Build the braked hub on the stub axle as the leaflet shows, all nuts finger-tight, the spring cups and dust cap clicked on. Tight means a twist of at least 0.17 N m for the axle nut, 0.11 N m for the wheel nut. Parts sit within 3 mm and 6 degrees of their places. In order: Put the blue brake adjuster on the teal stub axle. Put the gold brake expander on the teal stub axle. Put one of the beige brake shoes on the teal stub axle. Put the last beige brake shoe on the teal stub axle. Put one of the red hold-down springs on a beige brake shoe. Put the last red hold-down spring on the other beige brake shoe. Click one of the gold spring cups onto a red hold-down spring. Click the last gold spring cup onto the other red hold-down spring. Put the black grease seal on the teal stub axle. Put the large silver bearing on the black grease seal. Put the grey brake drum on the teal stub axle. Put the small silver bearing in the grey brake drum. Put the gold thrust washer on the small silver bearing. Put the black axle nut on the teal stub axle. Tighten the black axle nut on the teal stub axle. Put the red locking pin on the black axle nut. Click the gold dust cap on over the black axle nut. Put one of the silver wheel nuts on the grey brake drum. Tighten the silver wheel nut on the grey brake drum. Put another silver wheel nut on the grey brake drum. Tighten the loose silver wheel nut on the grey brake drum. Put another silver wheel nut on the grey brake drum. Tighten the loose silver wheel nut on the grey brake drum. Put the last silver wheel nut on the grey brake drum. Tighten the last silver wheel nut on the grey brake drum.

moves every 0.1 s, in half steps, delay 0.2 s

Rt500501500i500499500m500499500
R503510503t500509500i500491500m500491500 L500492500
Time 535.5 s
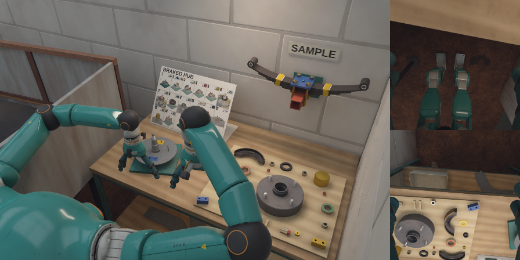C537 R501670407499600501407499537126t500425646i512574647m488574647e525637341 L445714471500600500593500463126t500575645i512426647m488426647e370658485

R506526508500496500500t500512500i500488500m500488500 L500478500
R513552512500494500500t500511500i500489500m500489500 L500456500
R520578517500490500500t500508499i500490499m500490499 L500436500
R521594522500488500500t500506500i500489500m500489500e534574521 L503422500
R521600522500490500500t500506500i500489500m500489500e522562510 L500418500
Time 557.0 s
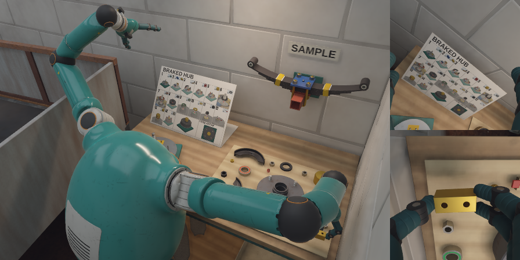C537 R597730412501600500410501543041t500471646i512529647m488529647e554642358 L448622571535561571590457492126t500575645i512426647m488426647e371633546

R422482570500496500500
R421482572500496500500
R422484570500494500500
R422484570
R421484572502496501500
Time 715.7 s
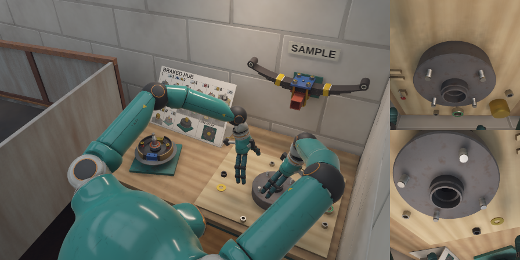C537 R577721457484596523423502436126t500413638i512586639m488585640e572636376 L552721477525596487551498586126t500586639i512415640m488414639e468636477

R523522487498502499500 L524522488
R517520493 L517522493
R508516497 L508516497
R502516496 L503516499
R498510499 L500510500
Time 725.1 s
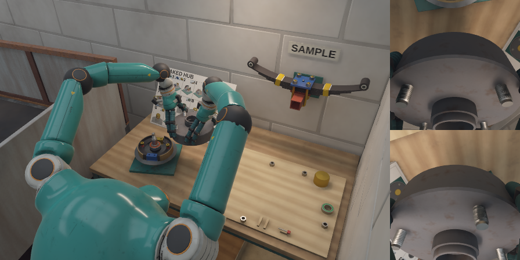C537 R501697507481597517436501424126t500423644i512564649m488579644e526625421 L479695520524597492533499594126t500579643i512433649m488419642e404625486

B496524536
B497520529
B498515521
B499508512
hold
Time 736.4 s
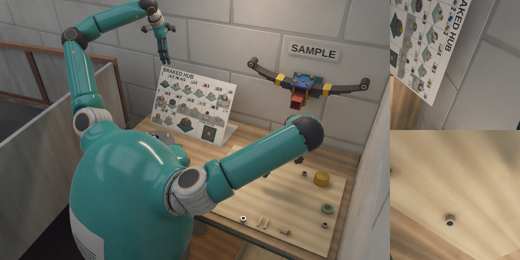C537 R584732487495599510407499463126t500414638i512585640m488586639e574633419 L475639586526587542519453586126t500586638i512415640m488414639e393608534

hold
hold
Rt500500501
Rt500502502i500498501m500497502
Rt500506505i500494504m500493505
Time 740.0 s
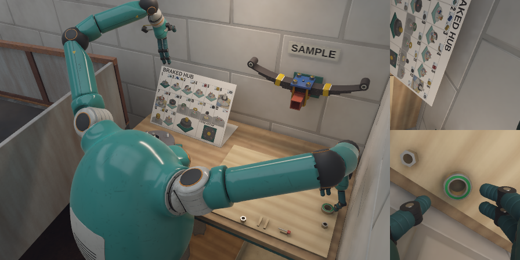C537 R619732445500600500481500598055t500463646i512536647m488536646e579639392 L475639586526587542519453586126t500586638i512415640m488414639e393608535

R499526502
R499528502
R500528500
R500524500
R502520501
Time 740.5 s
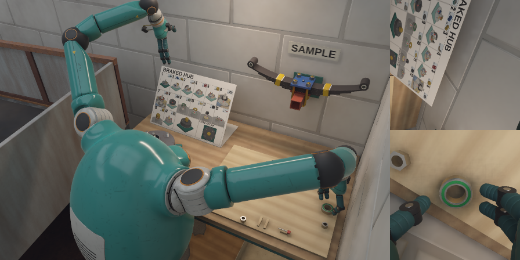C537 R619739445500600500481500598056t500463645i512536647m488536646e580642394 L475639586526587542519453586126t500586638i512415640m488414639e393608535

R502510501
hold
R498500499
hold
Rt500505500i500495500m500495500
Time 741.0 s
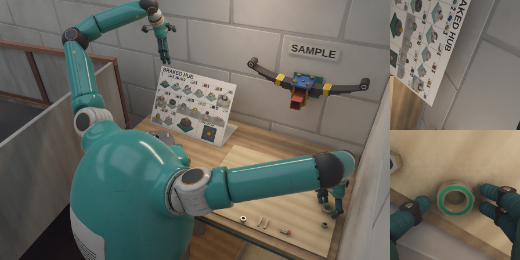C537 R619743445500600500481500598056t500463645i512536647m488536646e580644395 L475639586526587542519453586126t500586638i512415640m488414639e393608535

hold
Rt500505500i500495500m500495500
Rt500505500i500495500m500495500
Rt500505500i500495500m500495500
Rt500505500i500495500m500495500
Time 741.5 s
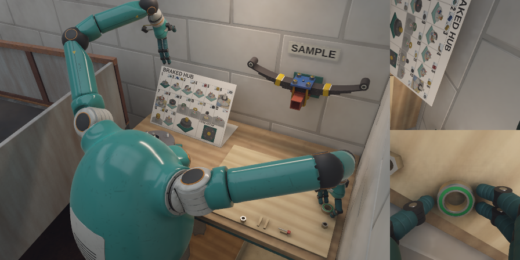C537 R619743445500600500481500598046t500468646i512531647m488531647e580644395 L475639586526587542519453586126t500586638i512415640m488414639e393608535

Rt500505500i500495500m500495500
Rt500501500i500499500m500499500
Rt500504499i500497499m500498499
Rt500507498i500495499m500495499
Rt500510497i500493498m500493498
hold
Ri500492498
Rm500493499
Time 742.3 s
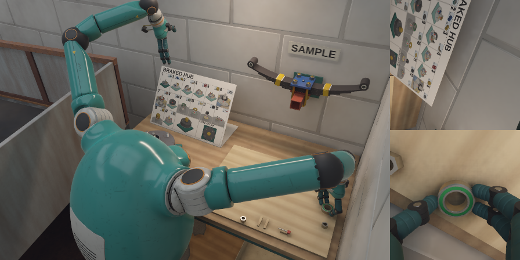C537 R619743445500600500481500598037t500473645i512527647m488527646e580644395 L475639586526587542519453586126t500586638i512415640m488414639e393608535

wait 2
R499486502
R491472504500496500500
R463470516500484500500
R434476532500472500500
R414478543500462500500
R404478547500458500500e490468513
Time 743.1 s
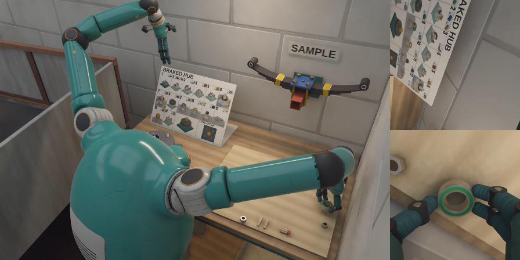C537 R616739447500600500476500597037t500473645i512526647m488526647e579641394 L475639586526587542519453586126t500586638i512415640m488414639e393608535

R404478547500458500500
R404476547500458500500
R403478546499458502500
R403478546499458502500
R405478545500458500500
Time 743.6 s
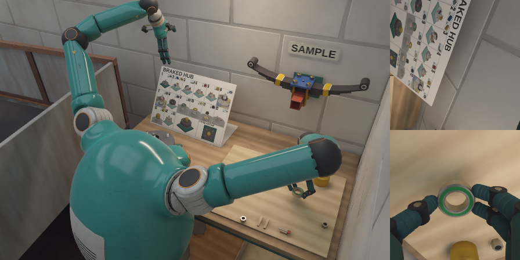C537 R591733459501600500442500581037t500473645i512526647m488526647e577633397 L475639586526587542519453586126t500586638i512415640m488414639e393608534

R405478545500458500500e486476545
R404478547500458500500e483476555
R404476547499458502500e481480558
R403478546499458502500
R404476547502458501500
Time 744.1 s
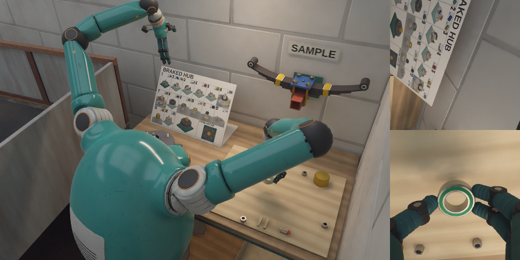C537 R564726472501600500414501552037t500473645i512526647m488527647e574628409 L475639586526587542519453586126t500586638i512415640m488414639e393608534

R403478546500458500500
R403478546500458500500
R403478546499458502500
R404478547499458502500
R404476547500458500500e451490566
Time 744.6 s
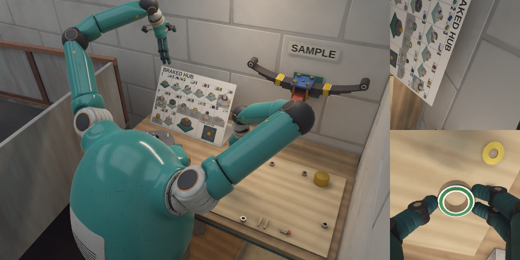C537 R538721485501600500401501514037t500473645i512526647m488527647e567624426 L475639586526587542519453586126t500586638i512415640m488414639e393608534

R403476546502458501500e447490564
R405476545502460501500
R404480544500458500500
R404476547500458500500
R404478547499458502500
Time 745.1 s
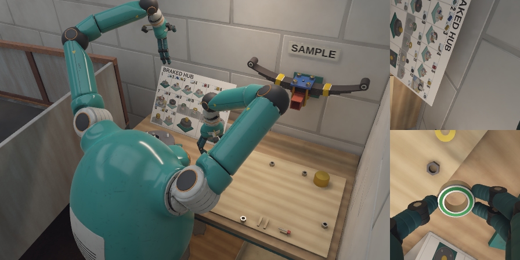C537 R512715497500600500403500475037t500473645i512526647m488527647e554622445 L475639586525587542519453586126t500586638i512415640m488414639e393608535

R404478547499458502500
R403478546502458501500
R403478546502458501500
R404476544500458500500
R404476544500458500500
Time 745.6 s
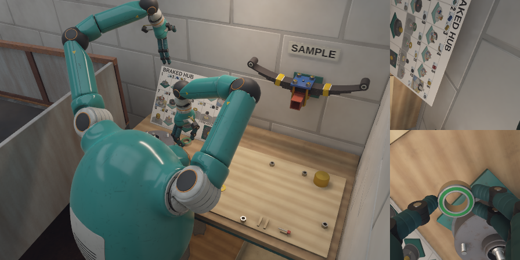C537 R485708510500600500421500439037t500473645i512526647m488527647e536625461 L475639586526587542519453586126t500586638i512415640m488414639e393608534

R405478545502458501500
R405480545502460501500
R413484540502464501500
R438500529502472501500
R467516518502484501500
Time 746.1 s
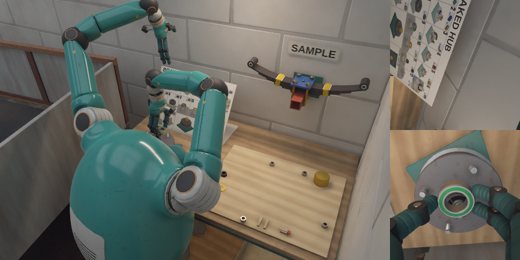C537 R459702523500600499450500413037t500473645i512526647m488527647e512631471 L475639586526587542519453586126t500586638i512415640m488414639e393608534

R489514507
hold
R500500500
hold
hold
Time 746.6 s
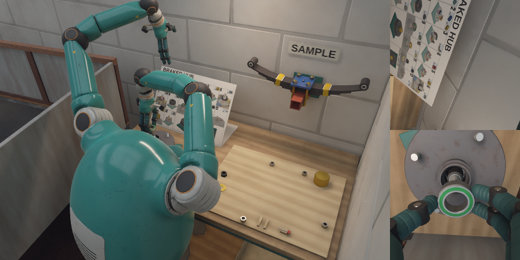C537 R450704527500600500463500407037t500473645i512526647m488527647e502635474 L475639586526587542519453586126t500586638i512415640m488414639e393608534

hold
R508508498
R514518496
R511532497
R505538498
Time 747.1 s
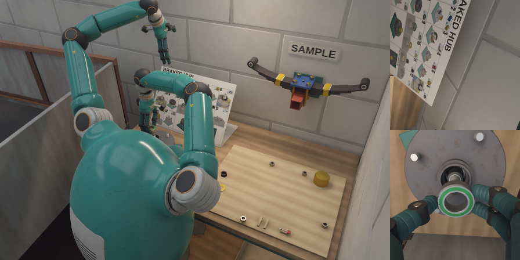C537 R451705527500600500463500407037t500473645i512526647m488527647e503635474 L475639586526587542519453586126t500586638i512415640m488414639e393608534

R500536500
R500526500
R500520500
R500518500
R500512500
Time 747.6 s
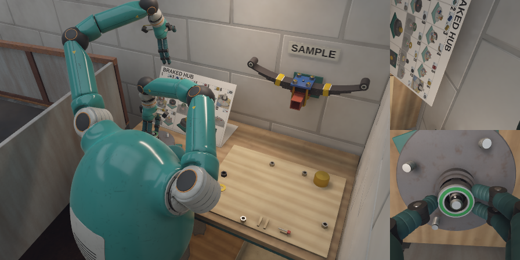C537 R452713526500600500463500407037t500473645i512526647m488527647e505639475 L475639586526587542519453586126t500586638i512415640m488414639e393608534

Ri500493498m500492497
hold
hold
Rt500504499i500497499m500496499
Rt500499500i500500501m500500501
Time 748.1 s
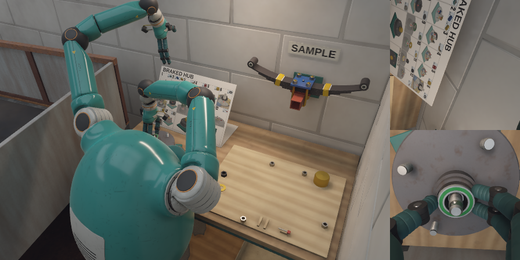C537 R452716526499600500463500407037t500473645i512526646m488527646e505640475 L475639586526587542519453586126t500586638i512415640m488414639e393608534

Rt500498500i500501500m500501501
Rt500497500i500503500m500503500
Rt500497500i500504500m500504500
Rt500496500i500506500m500505500
Rm500504500
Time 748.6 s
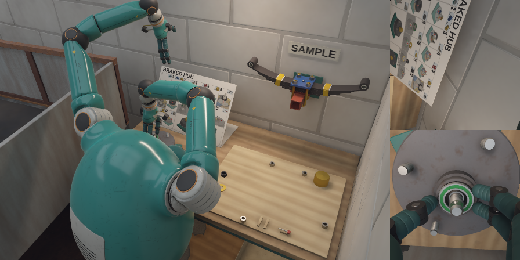C537 R452716526499600500463500407040t500471645i512527646m488528647e505640475 L475639586526587542519453586126t500586638i512415640m488414639e393608534

hold
R500500500i500501500
Rt500499500
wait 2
R500484500
R500464500
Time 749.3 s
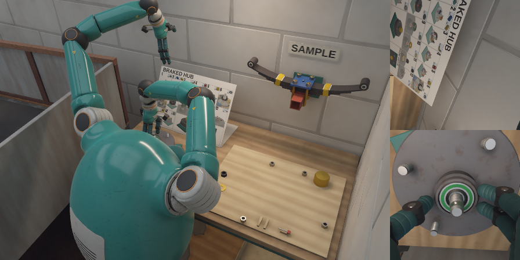C537 R452716526500600500463500407050t500466645i512533646m488533647e505640475 L475639586526587542519453586126t500586638i512415640m488414639e393608534

R501440498
R507428495500498500500
R532448477498492499500
R559484457498486499500
R572516449500482500500
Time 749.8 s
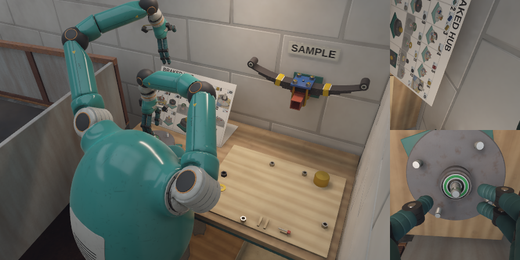C537 R454703526500600500464500407050t500466645i512533646m488533647e506634473 L475639586526587542519453586126t500586638i512415640m488414639e393608534

R576536447500482500500
R576544447498482499500
R576544447498482499500
R576544447500482500500
R574544446500482500500e571506464
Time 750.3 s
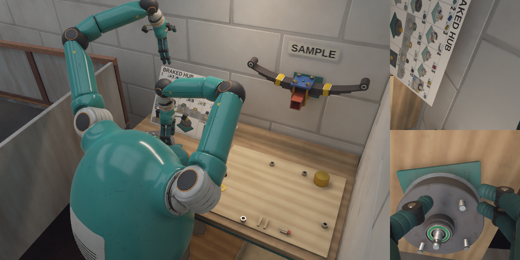C537 R473709511500600500480500402050t500466645i512533646m488533647e528631467 L475639586526587542519453586126t500586638i512415640m488414639e393608534

R574544446498482499500
R574542446498482499500
R576544447498482499500
R576544447498482499500
R576544447498482499500
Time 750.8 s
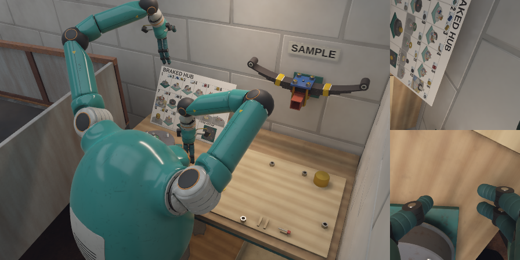C537 R494721496500600500497500400050t500466645i512533646m488533647e548634456 L475639586526587542519453586126t500586638i512415640m488414639e393608535

R576542447500482500500
R571540448500484500500e549514442
R566540452498484499500e542512446
R551530462498488499500e532512456
R534520476500492500500e521510471
